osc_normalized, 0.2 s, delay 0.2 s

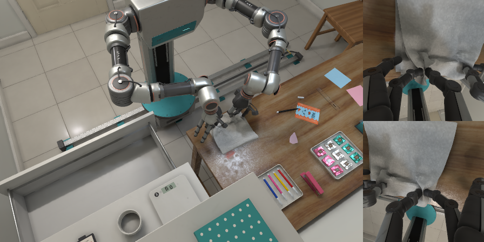R 629 -66 794, 9 19 -98, 20 -97 -17, 0, tips 0 -11 145, 23 100 132, 0 7 145, -23 99 132. L 623 52 787, -3 -22 -97, 0 -97 22, 1, tips 0 11 145, 23 -52 147, 0 -8 145, -23 -46 148. Base. Camera 1044 -497 1857, -42 25 -87, 50 86 1

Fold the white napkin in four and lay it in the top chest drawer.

[0.008, 0.013, 0.005, -0.002, 0.018, -0.001, 1.00, 0.000, 0.000, 0.000, 0.000, 0.000, 0.000, 0.000, 0.000, 0.000, 0.000, 0.000, 0.000, 0.014, 0.020, 0.014, 0.015, -0.040, 0.001, 1.00, 0.000, 0.000, 0.000, 0.000, 0.000, 0.000, 0.000, 0.000, 0.000, 0.000, 0.000, 0.000, 0.000, 0.000, 0.000]
